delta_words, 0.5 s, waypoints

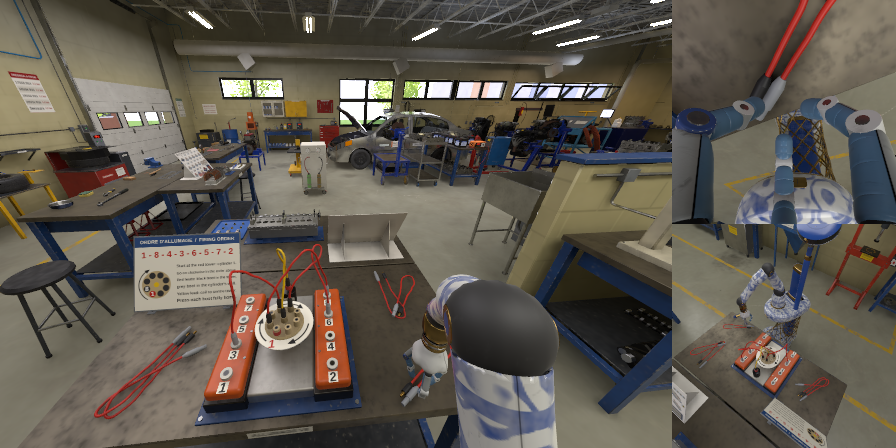R 241 680 358, -5 100 -7, 63 -3 -78, 38, tips 0 -29 147, 22 13 147, -23 13 147. Base. Camera 752, 0 46 89, 100 0 0

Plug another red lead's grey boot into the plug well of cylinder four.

R right 3 down 41 near 9 tipright 1 close 1t500502500i501500500m499500500 B500500500
